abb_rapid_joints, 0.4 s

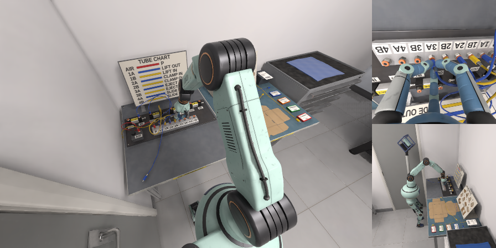R joints 0 39 95 15 37 -71, 554 40 75, 8 15 -98, 49 86 17, 6, tips 0 -11 146, 10 6 146, -10 6 146. Torso joints 315. Base. Head -20 53. Camera 39 185 709, 56 -21 -80, -34 -94 0
MoveAbsJ [-0.2,39.1,95.1,14.5,37.0,-71.5], vmax, fine, tool0;
g_MoveTo 6.4;
Set_thumb [0.0,-10.7,146.3];
Set_index [10.3,5.6,146.2];
Set_middle [-9.6,5.6,146.4];
Set_torso [315.1];
Set_base [0.0,0.0,0.0];
Set_head [-20.1,53.1];

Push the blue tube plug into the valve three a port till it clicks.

MoveAbsJ [-0.2,40.7,94.7,14.9,35.9,-72.0], vmax, fine, tool0;
g_MoveTo 38.8;
Set_thumb [0.0,20.8,122.7];
Set_index [-26.3,-15.2,109.6];
Set_middle [27.0,-16.1,108.8];
